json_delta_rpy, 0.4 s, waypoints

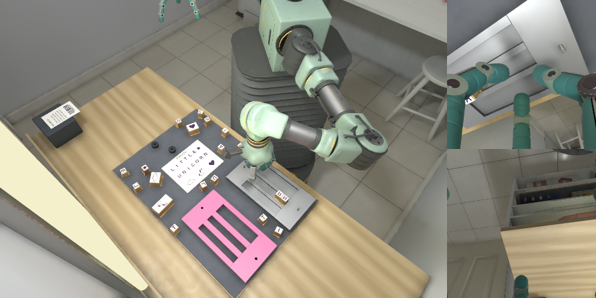R 424 -158 236, 0 0 -100, 0 100 0, 142, tips 0 -82 147, 71 41 147, -71 41 147. L 233 510 91, -3 1 -100, 60 -80 -3, 29, tips 0 22 146, 20 -11 147, -20 -11 147. Base. Camera 383 967 882, -6 -57 -82, -99 13 -1

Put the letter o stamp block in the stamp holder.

{"right": {"position": {"x": -0.5, "y": 0.0, "z": 0.4}, "rotation": {"roll": 0.1, "pitch": -0.1, "yaw": 0.0}}, "left": {"position": {"x": 113.0, "y": -134.3, "z": 0.8}, "rotation": {"roll": -0.8, "pitch": -0.6, "yaw": -4.0}, "grip": 0.21, "thumb": {"thumb_x": 0.0, "thumb_y": -0.3, "thumb_z": -0.5}, "index": {"index_x": 0.5, "index_y": -0.3, "index_z": 0.2}, "middle": {"middle_x": 0.1, "middle_y": 0.0, "middle_z": 0.0}}}
